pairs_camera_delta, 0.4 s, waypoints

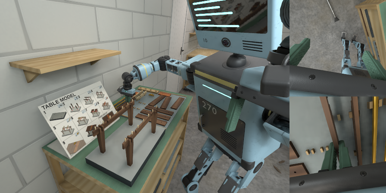R -132 48 1202, -2 90 43, -90 -20 40, 7. L 198 82 255, -1 90 43, -40 -40 82, 110. Base. Camera 621, 1 -90 -43

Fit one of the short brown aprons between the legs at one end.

R: position x=+79 y=-62 z=-103 rotation rx=+0.2 ry=-12.6 rz=-6.0 grip=-7 | L: position x=+0 y=+0 z=+0 | base forward=+0 left=+0 turn_left=+0.0
